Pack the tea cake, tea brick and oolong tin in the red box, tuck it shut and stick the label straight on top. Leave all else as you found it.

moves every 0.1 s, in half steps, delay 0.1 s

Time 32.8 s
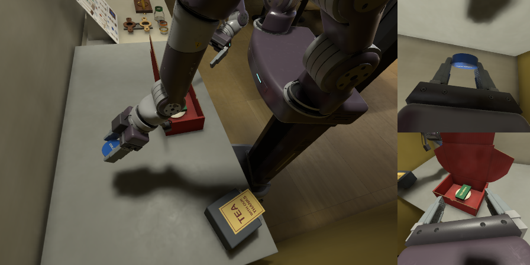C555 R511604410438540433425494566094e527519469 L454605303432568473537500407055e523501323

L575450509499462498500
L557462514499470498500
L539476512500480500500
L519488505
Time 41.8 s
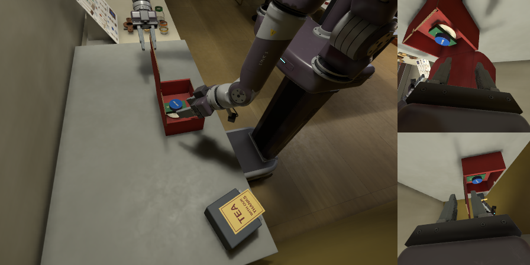C555 R458604420519571432596502529034e507529458 L499610345439569539446499416052e556506335

L501476422497556499496
L486478432498556501500
L469480445498556501496
L453482463497554499500
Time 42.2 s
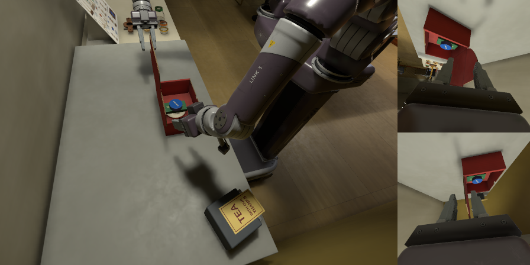C555 R458604420519571432596502529034e507529458 L495606330460570560416498446044e555513323

L450486477497546499496
L458490491498534501500
L472494500501520502496
L488496503501508502500
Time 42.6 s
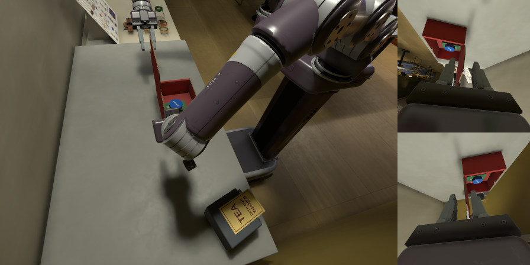C555 R458604420519571432596502529034e507529458 L486604327478571567405499470036e548527321

hold
hold
L501498502500500500500
hold
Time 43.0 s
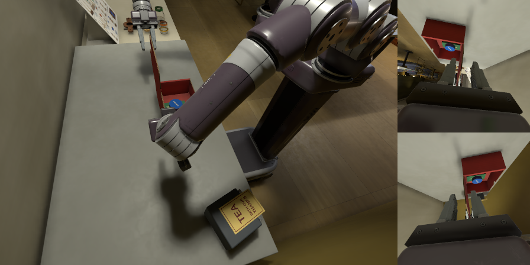C555 R458604420519571432596502529034e507529458 L486604327478571567404498471036e547527321

L503498501500500500497
hold
hold
L503498503
hold
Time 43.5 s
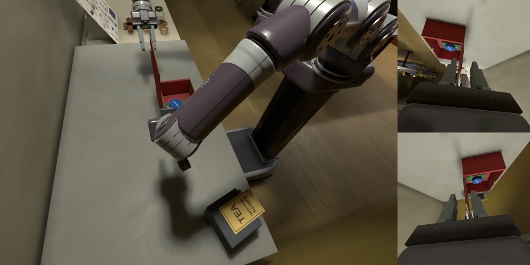C555 R458604420519571432596502529034e507529458 L486604327478571567404498471033e547527322

hold
hold
R509506490500504500500 L503508514500498500500
R517518478499508498500 L505520528500496500500
